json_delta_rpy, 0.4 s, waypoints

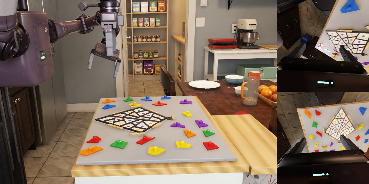R 415 -155 334, 0 0 -100, 0 100 0, 110. L 346 107 207, -19 -56 -81, 89 25 -38, 110. Base. Camera 497 -1047 443, 1 96 -28, 100 -1 -2

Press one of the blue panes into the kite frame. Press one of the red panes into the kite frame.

{"right": {"position": {"x": -0.2, "y": -0.3, "z": 0.2}, "rotation": {"roll": 0.0, "pitch": -0.1, "yaw": 0.0}}, "left": {"position": {"x": -10.7, "y": -11.6, "z": -11.6}, "rotation": {"roll": 9.2, "pitch": -7.3, "yaw": -14.4}}, "base": {"forward": -0.2, "left": -0.1, "turn_left": 0.0}}
